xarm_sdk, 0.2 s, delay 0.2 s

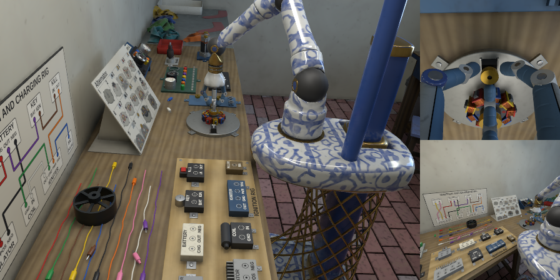R 353 -336 51, -1 0 -100, -86 51 1, 32, tips 0 -24 146, 20 12 147, -21 12 147. Base. Camera 413 1113 743, -3 -86 -52, -100 0 5
arm.set_servo_cartesian([353.4, -336.0, 50.6, 179.4, -0.5, -120.7])
arm.set_gripper_position(189)
arm.move_thumb(0.0, -23.7, 146.5)
arm.move_index(20.5, 12.1, 146.6)
arm.move_middle(-20.7, 11.7, 146.5)
base.move(0.0, 0.0, 0.0)

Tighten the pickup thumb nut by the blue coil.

arm.set_servo_cartesian([353.5, -336.0, 50.6, 180.0, -0.2, -123.5])
arm.set_gripper_position(125)
arm.move_thumb(0.0, -17.8, 146.5)
arm.move_index(15.1, 8.8, 146.7)
arm.move_middle(-16.6, 9.7, 146.5)
